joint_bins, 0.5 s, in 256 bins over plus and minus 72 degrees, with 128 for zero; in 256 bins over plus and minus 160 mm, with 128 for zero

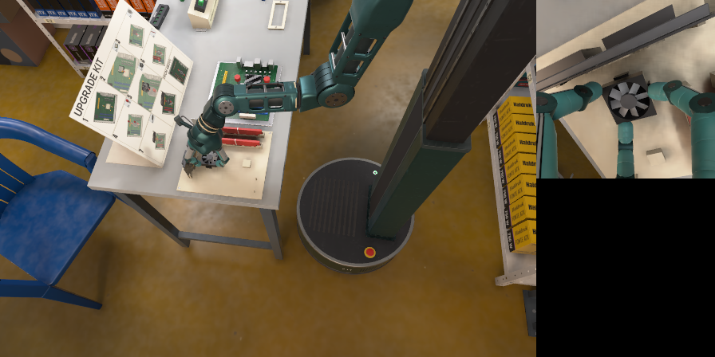R joints -14 9 86 21 -52 149, 499 143 27, 11 6 -99, -78 -61 -13, 53, tips 0 -38 152, 31 18 152, -26 15 150. Torso joints 823. Base. Camera 158 593 968, 15 -39 -91, -98 -18 -9

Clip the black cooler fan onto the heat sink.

128 128 132 127 124 130 79 128 128 128 130 128 128 127 128 129 128 128 128 128
